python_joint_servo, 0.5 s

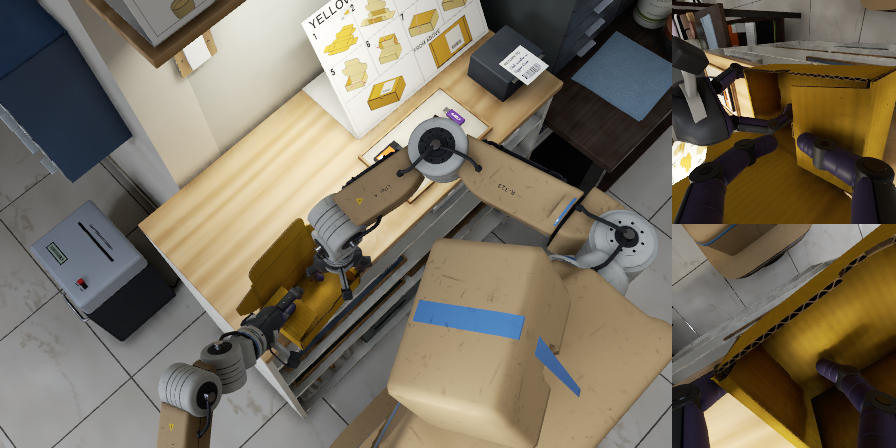R joints 93 -5 -113 79 -68 1 118, 397 -54 17, 9 -2 -100, 55 83 4, 58, tips 0 -38 146, 0 37 146. L joints 48 37 -51 111 -59 -12 53, 392 58 95, 20 -74 -64, -1 65 -76, 16, tips 0 20 143, 0 -13 143. Torso joints 481. Base. Camera -8 224 1347, 33 -24 -91, -69 -72 -6
right.servo_j([1.630, -0.088, -1.964, 1.374, -1.195, 0.015, 2.061])
right.gripper.move(0.058)
right.move_thumb(0.000, -0.038, 0.146)
right.move_index(0.000, 0.037, 0.146)
left.servo_j([0.830, 0.651, -0.898, 1.930, -1.030, -0.208, 0.933])
left.gripper.move(0.016)
left.move_thumb(0.000, 0.020, 0.143)
left.move_index(0.000, -0.013, 0.143)
torso.move(0.481)
base.move(0.000, 0.000, 0.000)

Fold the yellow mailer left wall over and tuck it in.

right.servo_j([1.611, -0.125, -1.990, 1.309, -1.201, 0.038, 2.037])
right.gripper.move(0.081)
right.move_index(0.000, 0.059, 0.147)
left.servo_j([0.818, 0.643, -0.903, 1.917, -1.015, -0.217, 0.917])
left.gripper.move(0.026)
left.move_thumb(0.000, 0.024, 0.147)
left.move_index(0.000, -0.021, 0.146)
